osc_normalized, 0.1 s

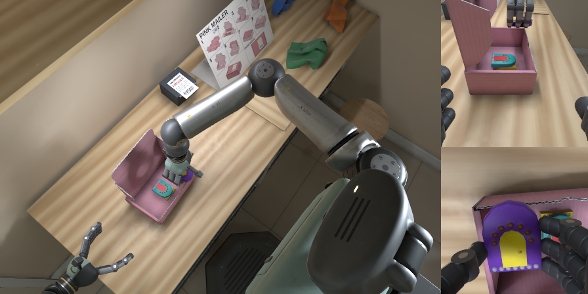R 524 -34 942, 0 1 -100, -14 99 1, 49, tips 0 -35 144, 23 31 146, 0 32 146, -23 32 146. L 506 290 973, 6 -94 -34, -100 -6 -1, 120, tips 0 70 145, 23 -68 147, 0 -68 147, -23 -68 147. Base. Camera 214 185 1999, 23 -33 -91, -75 -66 5

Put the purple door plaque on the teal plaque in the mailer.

[0.059, 0.123, -0.039, 0.000, 0.000, 0.000, 0.47, 0.000, 0.000, 0.000, 0.000, 0.000, 0.000, 0.000, 0.000, 0.000, 0.000, 0.000, 0.000, 0.000, 0.000, 0.000, 0.000, 0.000, 0.000, -0.90, 0.000, 0.000, 0.000, 0.000, 0.000, 0.000, 0.000, 0.000, 0.000, 0.000, 0.000, 0.000, 0.000, 0.000, 0.000]
